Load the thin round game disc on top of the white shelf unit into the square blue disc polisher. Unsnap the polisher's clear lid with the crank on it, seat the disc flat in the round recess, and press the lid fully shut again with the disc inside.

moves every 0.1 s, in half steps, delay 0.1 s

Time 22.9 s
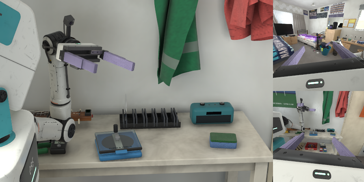C521 R517633451494507600599509506128e471682373 L487593537570507429431481430128e438664591

hold
L500506503503498502500
L502514507509496504495
L504524511517494508500
L508534516524490511491
L509542522529488512500
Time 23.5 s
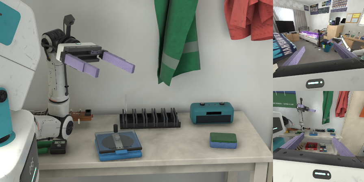C521 R517633451494507600599509506128e471682373 L488597539572517433435484426128e436662592

L508546523530488513487
L509548524532488514500
L508548526534488515495
L508548529534488515500
L507548530534488515496
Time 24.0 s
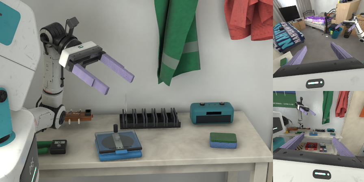C521 R517633451494507600599509506128e471682373 L491610545575544450445500417109e430654597

L507546530532490514500
L506546532532490514494
L506546535534490515500
L508546536534490515495
L506546535534492515500
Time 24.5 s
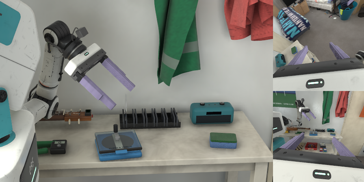C521 R517633451494507600599509506128e471682373 L493623554571566475451520415094e424645600

L506548535534492515494
L505548536532492517500
L507546538532494517493
L505544539532494517500
L504546538532494517496
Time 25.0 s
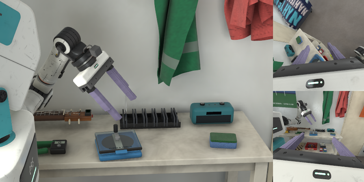C521 R517633451494507600599509506128e471682373 L494636564561580502452539421081e419637602

L505546536532496517500
L505546536532496517497
L505546536532496517500
L503546535532496517500
L503546532532496517500
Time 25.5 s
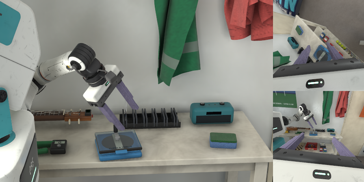C521 R517633451494507600599509506128e471682373 L496649575546583531448553434074e415625602

L504546528532496517500
L504546525532496517500
L503548520532496517500
L502548514531496516500
L501544506529498514500
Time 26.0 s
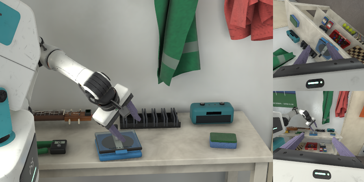C521 R517633451494507600599509505128e471682373 L497662582531575558441563450074e421599595

L500536500523498512500
L500526500517498508500
L500514500
L500506500502500501500
hold
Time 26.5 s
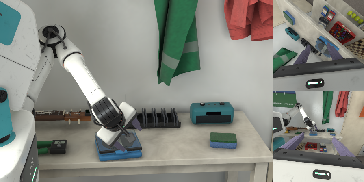C521 R517633451494507600599509506128e471682373 L497669582524567570437566459074e438588586

hold
L500502500500500500500
L496512502504500498500
L494524505511500496500
L490540507519500494500e560512480
L488550509523500492500
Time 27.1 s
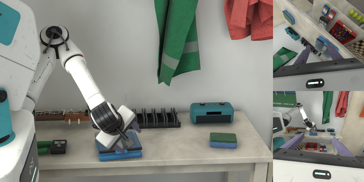C521 R517633451494507600599509506128e471682373 L496672583525564573437568462074e442588584

L492544511520502493500
L495532514514502495500
L500520520507500498500
L504510525
L504504528
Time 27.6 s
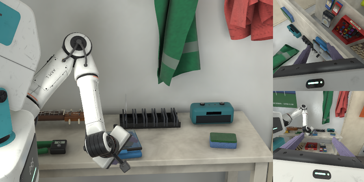C521 R517633451494507600599509506128e471682373 L495682586529550582441576474074e456593579

L504500525
L504490515
L502478507
L500468503499502504500
L502462504497504510500
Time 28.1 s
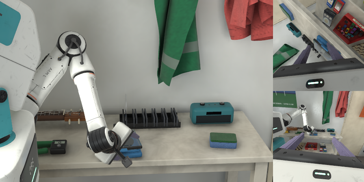C521 R517633451494507600599509506128e471682373 L495680591529550582441576474075e451592582

L502446511495508516500
L500432520492510521500
L497426530491512526500
L497426540491514528500
L496430552490514530500
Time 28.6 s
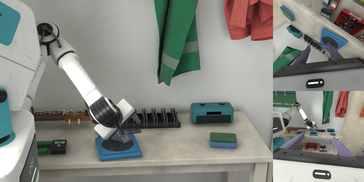C521 R517633451494507600599509506128e471682373 L495665596525560576427563474074e430585586

L491436561490514530500
L489448572490514530500
L488460576491514528500
L486472575492512527500
L488482569494512525500
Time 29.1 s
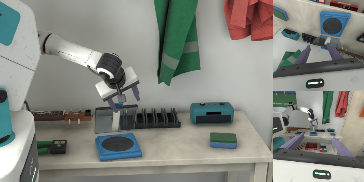C521 R517633451494507600599509506128e471682373 L493649613516574565410538479074e411586588

L490490553496510519500
L492496537498506513500
L496498519
hold
hold
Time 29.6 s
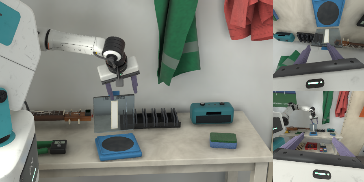C521 R517633451494507600599509506128e471682373 L491647625509579561404523484074e410587589

hold
L504492488502500501500
L505482484500500503488
L504462508500502510500
L501450541500506517468
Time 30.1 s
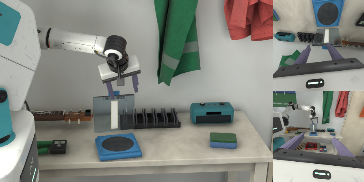C521 R517633451494507600599509506128e471682373 L491644624507579561404521484074e411586588

L502474567496508522500
L503508582493508522460
L504544581492508517460
L504566568492508514460
L505572556494508511500
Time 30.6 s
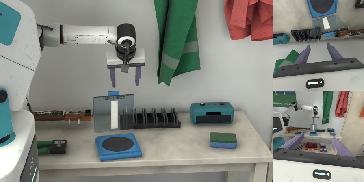C521 R517633451494507600599509505128e471682373 L492647644496583556400501491069e422588590

L507568548494506508462
L505550536495504506500
L502530527496504505500
L502514514
hold
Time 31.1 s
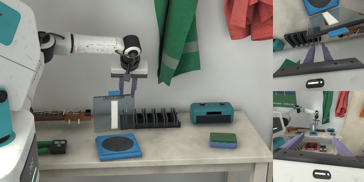C521 R517633451494507600599509506128e471682373 L493658653493585552400495495031e427594592

hold
hold
L498516509
L497532518500500500494
L497538520
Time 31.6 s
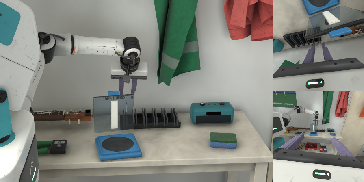C521 R517633451494507600599509506128e471682373 L493661654493585553400495495031e427595592

L497534520500500500487
L498528519
L498524516
L498514509
hold
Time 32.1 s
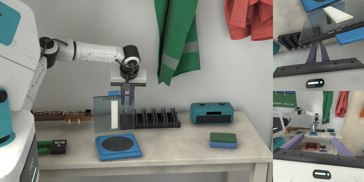C521 R517633451494507600599509506128e471682373 L492669659493585552400495495018e429599594

hold
L500500500500500500482
hold
hold
hold
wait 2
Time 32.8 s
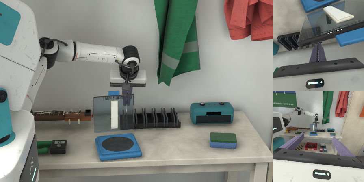C521 R517633451494507600599509506128e471682373 L492669659493585552400495495001e429599594

hold
hold
L503482500
L506460499
L506442499
L509438494500502497500
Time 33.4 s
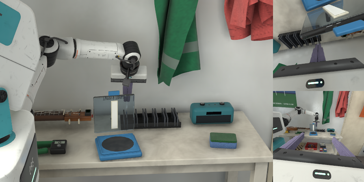C521 R517633451494507600599509506128e471682373 L493663659493585552400495495000e429598594

L523442480498506486500
L538450463494508475500
L545456451490512470500e456506509
L546460442490514470500e453514512
L541464436488514469500
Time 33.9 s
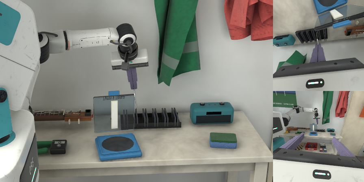C521 R517633451494507600599509506128e471682373 L501649650513587548401513503000e423595593

L535468431488514469500
L527478425486516469500
L519486419484516471500
L507498420485516474500e441536505
L497508428485514476500e433512492
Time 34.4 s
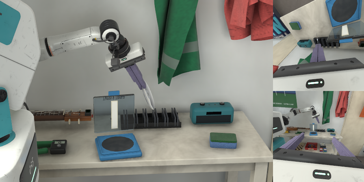C521 R517633451494507600599509506128e470682373 L509643630544584533410542513000e409604597

L482518431485514476500e420494480
L467534430481514476500e403492469
L451548435479514474500
L440558450478512473500
L432564467478510473500
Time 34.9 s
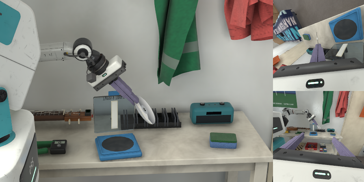C521 R517633451494507600599509506128e470682373 L499653610568572511427567515000e379607588

L426566485479508472500
L428564499480506473500
L434560508484504475500
L446550509487502480500
L461536508490502487500
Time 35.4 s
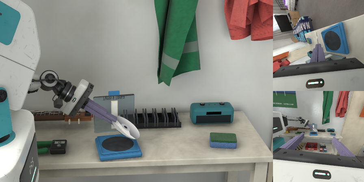C521 R517633451494507600599509506128e471682373 L481669610585553497447585505000e358629576

L478520506493502492500
L490510503
hold
hold
hold
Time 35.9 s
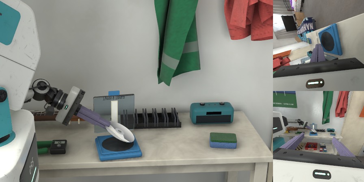C521 R517633451494507600599509506128e470682373 L478671610587550495451587503000e356635573

L502510501
L500520503
L500522503
L500516503500500500540
L499508502500500500540
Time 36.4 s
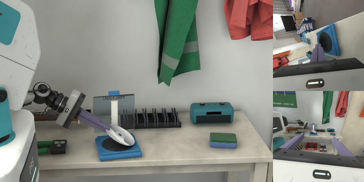C521 R517633451494507600599509506128e470682373 L478675611587550495450587503000e356636574

L500502500500500500540
L500500500500500500540
L500500500500500500540
L500500500500500500540
L500500500500500500540
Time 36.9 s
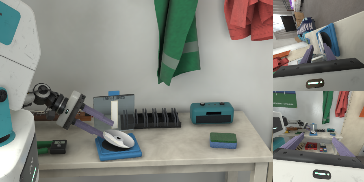C521 R517633451494507600599509506128e470682373 L478676611587550495450587503057e356636574

L500500500500500500522
hold
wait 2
L494500501
L490500500
L489498502
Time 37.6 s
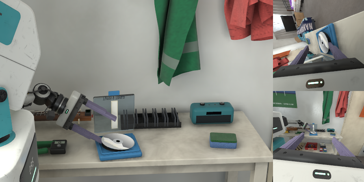C521 R517633451494507600599509506128e470682373 L477676611587550495450587503090e356637574

L489498502
L484490501
L483478500499500502500
L484466501498498506500
L487460500498496509500
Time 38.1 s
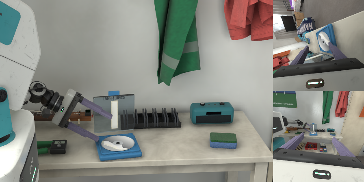C521 R517633451494507600599509506128e470682373 L474673611586550495450587502090e354636571

L492464501498496509500
L496472499498496506500
L500484500
hold
L500500500500500500500
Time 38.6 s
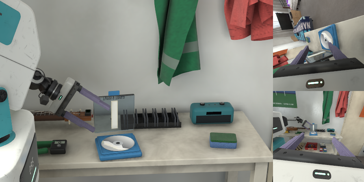C521 R517633451494507600599509506128e470682373 L472665611583555497445583499090e354628571

L500500500
L503498500499500502460
L512486497496502502460
L522470494494502505460
L532446494489502512500
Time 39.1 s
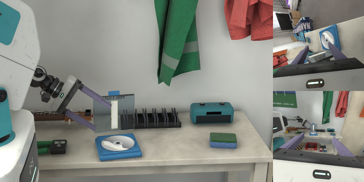C521 R517633451494507600599509506128e470682373 L474662611582557495443582498067e356625573

L536426495484504515460
L526414509484500518460
L508410529486496519460
L495424554492490521460
L493450575499484524460
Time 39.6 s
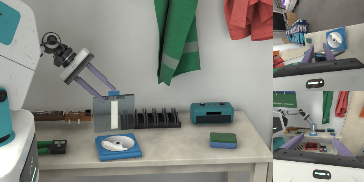C521 R517633451494507600599509506128e470682373 L479641615572568488431571487031e367612582

L502484584506480525480
L514514578510480523500
L513542555508484516500
L508558526507492508500
L506552495
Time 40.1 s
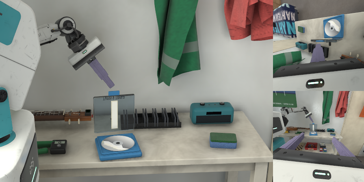C521 R518633451494507600599509505128e470682373 L480643633558582501420557479000e382603588

L507538470
L510522450500498500500
L512514434
L516518419
L517530410
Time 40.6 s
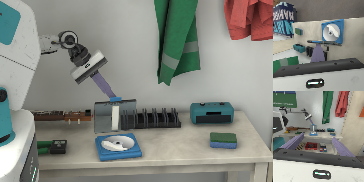C521 R517633451494507600599509506128e470682373 L484652618558582503421557478000e377601585

L517544410
L515558416
L513570427
L511576438
L509572454
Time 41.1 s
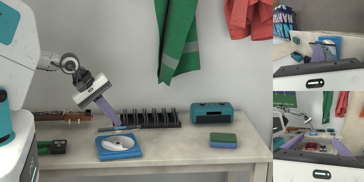C521 R517633451494507600599509506128e470682373 L487667599557582503421557478000e376597582

L506564469
L503552480
L502540487
L502524494
L500512500
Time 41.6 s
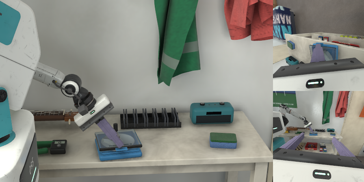C521 R517633451494507600599509506128e470682373 L489682592558582503421557478000e382594585

L499506502
L500504500
L500504500
L500504500
L500504500
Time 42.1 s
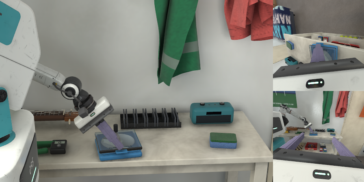C521 R517633451494507600599509506128e470682373 L489683592558582503421557478000e383594585

L500506500
L500508500
L500510500
L500514500
L500518500
hold
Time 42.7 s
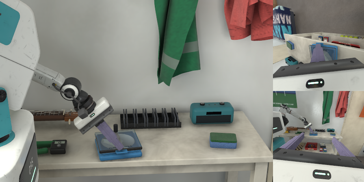C521 R517633451494507600599509506128e470682373 L489683592558581503421557479000e383594585

hold
L500500500
L500480503498500503540
L504450511499500502540
L510424517500500500540
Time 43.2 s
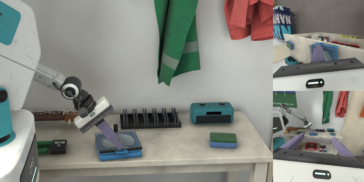C521 R518633451494507600599509506128e470682373 L489682592557582503420556478000e382595585

L513420522500500500540
L514426525500500500540
L512444521500500500540
L506462515500500500540
L504482508500500500540
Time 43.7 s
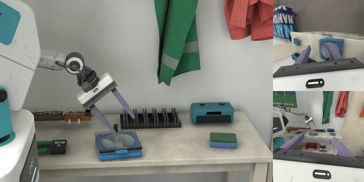C521 R517633451494507600599509506128e471682373 L492663598557582503420556478081e380596584

L503494502501500498528
hold
hold
hold
hold
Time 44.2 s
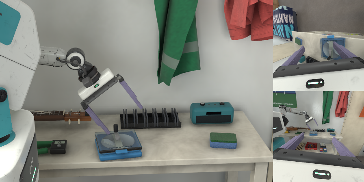C521 R517633451494507600599509506128e470682373 L492660599557582503420557479128e380596584

hold
hold
hold
hold
hold
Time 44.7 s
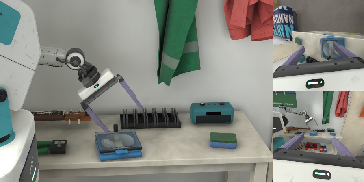C521 R517633451494507600599509506128e470682373 L492660599557582503420557479128e380596584

done
